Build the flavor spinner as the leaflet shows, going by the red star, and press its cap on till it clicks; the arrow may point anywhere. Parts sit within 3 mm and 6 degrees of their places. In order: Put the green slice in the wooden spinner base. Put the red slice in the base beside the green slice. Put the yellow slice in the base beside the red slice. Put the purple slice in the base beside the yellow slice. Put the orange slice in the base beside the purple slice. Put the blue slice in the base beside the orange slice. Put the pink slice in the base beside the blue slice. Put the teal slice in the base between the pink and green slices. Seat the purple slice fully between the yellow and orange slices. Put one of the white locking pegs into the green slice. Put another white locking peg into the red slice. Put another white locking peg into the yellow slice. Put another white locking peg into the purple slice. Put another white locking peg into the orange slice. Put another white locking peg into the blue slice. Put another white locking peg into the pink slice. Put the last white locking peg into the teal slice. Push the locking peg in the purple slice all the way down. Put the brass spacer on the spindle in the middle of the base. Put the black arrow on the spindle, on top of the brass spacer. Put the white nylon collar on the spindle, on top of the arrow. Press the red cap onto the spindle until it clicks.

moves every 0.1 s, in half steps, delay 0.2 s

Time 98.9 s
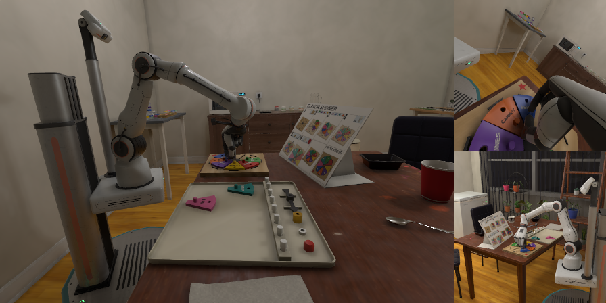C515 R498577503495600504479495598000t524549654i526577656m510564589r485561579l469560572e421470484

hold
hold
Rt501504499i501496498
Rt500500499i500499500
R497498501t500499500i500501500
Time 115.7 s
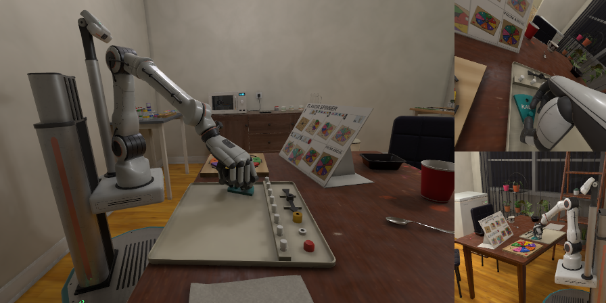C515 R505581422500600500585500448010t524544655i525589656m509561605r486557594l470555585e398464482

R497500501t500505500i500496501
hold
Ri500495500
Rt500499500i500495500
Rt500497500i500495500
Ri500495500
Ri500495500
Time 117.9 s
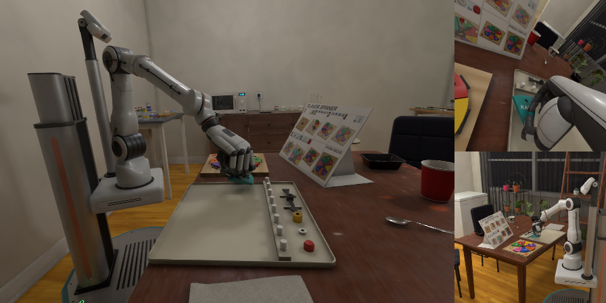C515 R507570431501600499589499455000t524548655i526577657m509562594r486558584l470558575e390463488

R520466618502466501500m500502498r500502498l500501498
R519472619503466502500
R521476620504466500500
R521482620504468500500m500501499r499502499
R520490622504468500500
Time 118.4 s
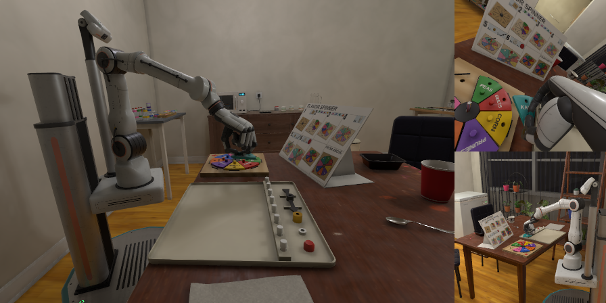C515 R513559466500600498599500487001t524548655i526577657m509564590r486560580l469559572e384463490

R521498620504466500500
R520512610505468499500
R516528597505472499500
R509542565504482500500
R505552531503492499500
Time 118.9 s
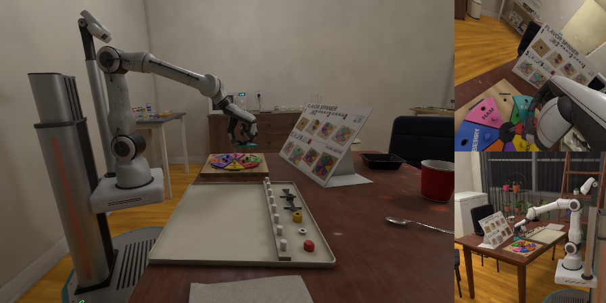C515 R518560494500600498599501513001t524548655i526577657m509564589r485561579l469560572e388463489

R501548507504498498500
R499534502
R498518499
R498508499
hold
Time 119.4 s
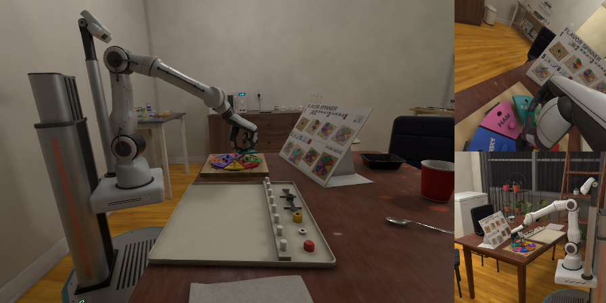C515 R519571500500600500598500519001t524548655i526577657m509564589r485561579l469560572e393464489

hold
hold
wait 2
R499506502506498494500
R500512504511496488500
R499512502512496486500
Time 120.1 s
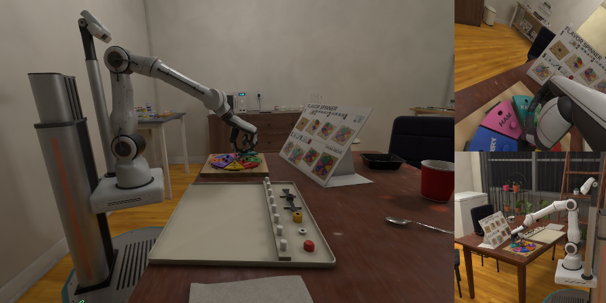C515 R519572501502600501598498520001t524548655i526577657m509564589r485561579l469560572e393464489

R498510499511498485500
R499510497509500489500
R498510496
R498508496499500502500
R495504497
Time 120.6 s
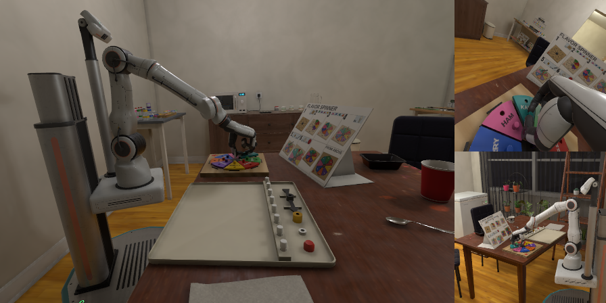C515 R519575501511599509597487521001t524548655i526577657m509564589r485561579l469560572e392464489

R497502498494500506500
R498504499492502509500i502492495
R502504501
R500500500496500502500
hold
